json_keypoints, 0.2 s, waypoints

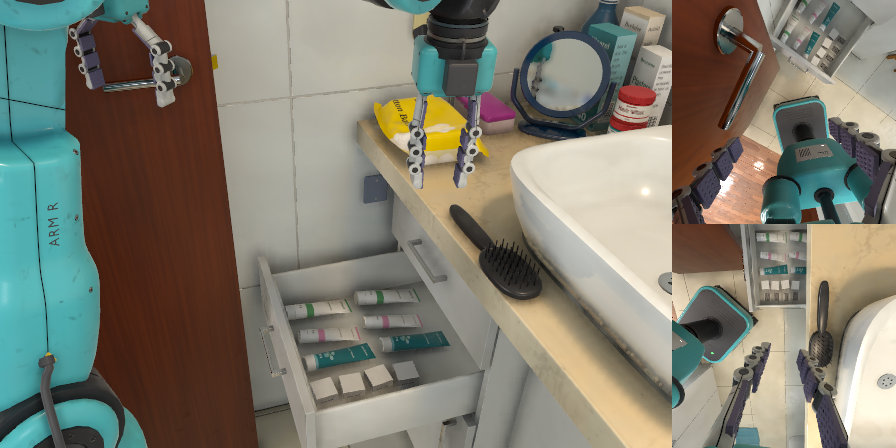R 509 -340 987, -1 0 -100, 52 -85 -1, 42. L 423 81 1034, 0 0 -100, 0 -100 0, 116. Camera -113 -530 1349, 72 39 -57, 48 -88 0
{"right": {"points": [509.5, -340.1, 1106.9, 492.6, -313.4, 987.1, 524.8, -365.9, 986.7]}, "left": {"points": [422.6, 80.7, 1153.7, 422.6, 12.8, 1033.7, 422.5, 148.8, 1033.8]}}

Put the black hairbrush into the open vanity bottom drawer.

{"right": {"points": [572.7, -345.9, 1073.0, 552.5, -322.9, 953.0, 593.7, -368.7, 953.1]}, "left": {"points": [422.8, 80.5, 1153.5, 422.7, 12.6, 1033.5, 422.7, 148.6, 1033.6]}}
